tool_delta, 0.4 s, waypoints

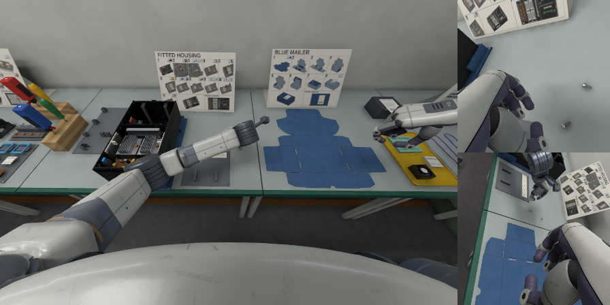R 431 333 267, 0 100 0, -91 0 41, 9, tips 17 30 107, 18 64 108, 6 44 74, -10 40 66, -21 39 60. L 30 562 452, 12 99 8, 58 0 -82, 9, tips 18 -30 107, 18 -64 108, 7 -43 74, -10 -40 66, -22 -39 59. Base. Head 0 54. Camera 610, 0 81 58, 100 0 0

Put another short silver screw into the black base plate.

R500500500500500500501t500500500i500500500m500500500r500500500l500500500 L511514510500508481501t500500500i500500500m500500500r500500500l500500500 E500500
